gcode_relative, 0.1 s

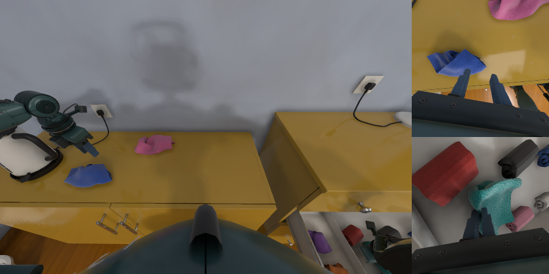R 189 -704 46, 0 -51 -86, 0 -86 51, 8. L 450 433 410, 9 -1 -100, -33 -94 -2, 40. Base. Head 0 43. Camera 112 0 798, 73 0 -68, 0 -100 0

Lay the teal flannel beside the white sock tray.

T1 G91 G1 X-0.2 Y3.4 Z-2.8 A0.0 B0.0 C0.0 S5.1
